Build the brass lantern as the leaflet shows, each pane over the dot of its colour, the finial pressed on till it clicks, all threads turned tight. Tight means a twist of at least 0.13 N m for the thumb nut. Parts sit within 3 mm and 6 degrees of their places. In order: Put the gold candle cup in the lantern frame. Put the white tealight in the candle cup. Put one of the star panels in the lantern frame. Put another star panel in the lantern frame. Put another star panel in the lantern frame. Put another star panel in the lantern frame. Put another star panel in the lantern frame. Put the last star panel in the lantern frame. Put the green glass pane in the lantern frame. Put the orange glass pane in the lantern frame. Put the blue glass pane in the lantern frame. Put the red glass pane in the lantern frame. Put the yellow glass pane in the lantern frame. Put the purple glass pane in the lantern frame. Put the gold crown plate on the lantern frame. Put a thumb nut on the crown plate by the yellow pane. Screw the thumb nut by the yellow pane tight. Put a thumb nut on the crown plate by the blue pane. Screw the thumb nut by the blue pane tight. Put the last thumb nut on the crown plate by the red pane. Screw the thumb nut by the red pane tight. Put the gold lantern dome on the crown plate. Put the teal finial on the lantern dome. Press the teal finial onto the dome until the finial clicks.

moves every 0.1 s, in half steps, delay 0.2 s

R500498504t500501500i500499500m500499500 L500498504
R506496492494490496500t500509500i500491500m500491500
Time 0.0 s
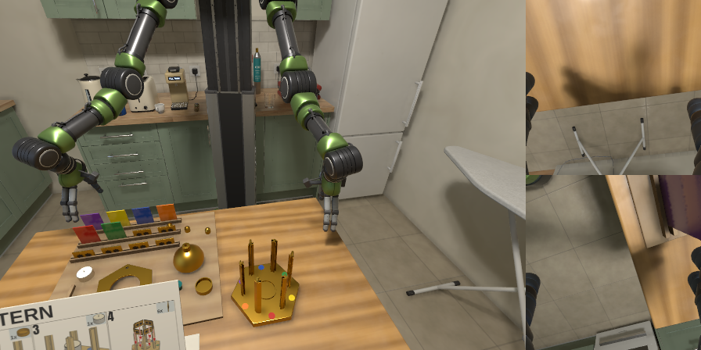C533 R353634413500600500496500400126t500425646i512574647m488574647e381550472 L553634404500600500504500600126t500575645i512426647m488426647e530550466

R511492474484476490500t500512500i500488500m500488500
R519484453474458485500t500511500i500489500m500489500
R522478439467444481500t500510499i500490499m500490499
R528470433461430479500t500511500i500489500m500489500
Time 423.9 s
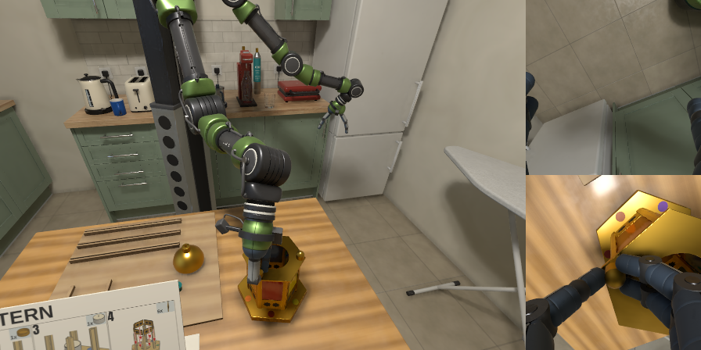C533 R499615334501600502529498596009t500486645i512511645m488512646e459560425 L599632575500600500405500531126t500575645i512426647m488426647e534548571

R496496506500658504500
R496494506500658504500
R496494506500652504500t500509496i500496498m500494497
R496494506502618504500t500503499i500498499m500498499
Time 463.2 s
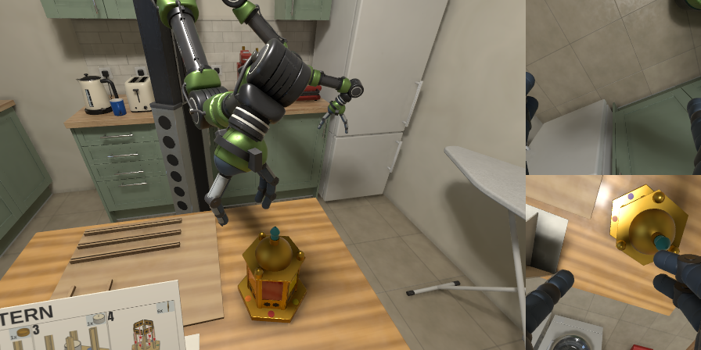C533 R492574337500600500579500561069t500456646i512542646m488543647e465553416 L599632575500600500405500531126t500575645i512426647m488426647e534548571

hold
hold
hold
hold
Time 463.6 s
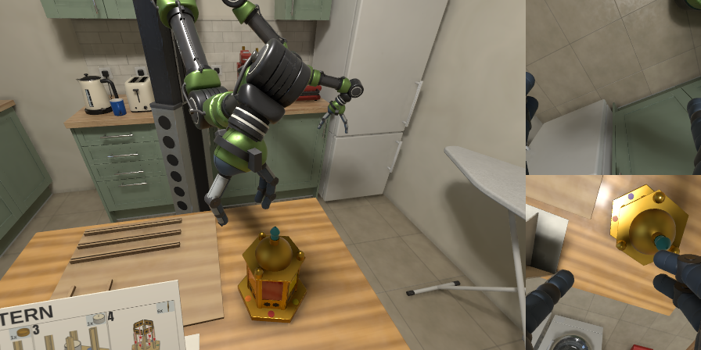C533 R492574337500600500579500561069t500456646i512542646m488543647e465553416 L599632575500600500405500531126t500575645i512426647m488426647e534548571

hold
hold
hold
hold
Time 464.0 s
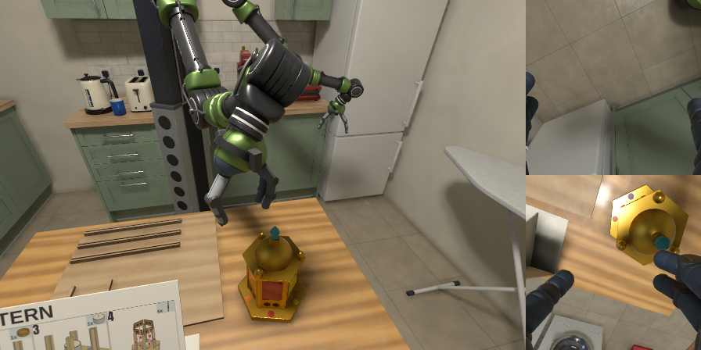C533 R492574337500600500579500561069t500456646i512542646m488543647e465553416 L599632575500600500405500531126t500575645i512426647m488426647e534548571

done
